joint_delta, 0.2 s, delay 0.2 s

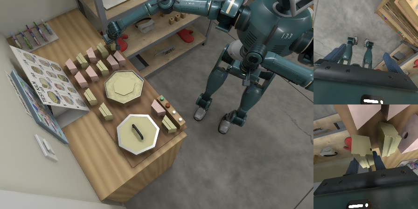R joints 87 77 -116 42 -99 65 86, 308 -816 885, -19 -46 -87, 93 -38 -1, 40. L joints 106 12 -87 103 -73 92 -88, 352 -28 1073, 0 0 -100, 0 -100 0, 110. Torso joints 399. Base. Camera 993 -95 1872, -40 -22 -89, -50 86 2

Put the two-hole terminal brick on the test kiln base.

R607522533599397647582490 L500501500501500500500500
